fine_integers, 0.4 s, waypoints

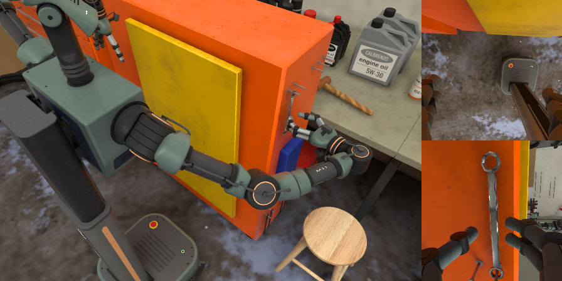R 537 -404 1114, 20 98 -5, -98 20 0, 34, tips 0 -27 145, 12 25 146, -12 25 146. L 329 342 1187, 0 0 -100, 0 -100 0, 126, tips 0 75 145, 12 -74 147, -12 -74 147. Camera -198 -701 1844, 48 46 -74, 66 -75 -4
53701,-40444,111409,-10899,13381,10426,3449,0,-2656,14535,1152,2503,14641,-1151,2503,14641,32935,34200,118720,-31407,-2,32,12610,0,7514,14544,1152,-7409,14653,-1151,-7409,14653

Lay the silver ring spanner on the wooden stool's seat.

53861,-38002,111767,-10830,13086,10577,2059,0,-1846,14533,1151,1895,14639,-1152,1895,14640,32953,34197,118707,-31412,0,9,12610,0,7514,14544,1152,-7410,14652,-1152,-7410,14652
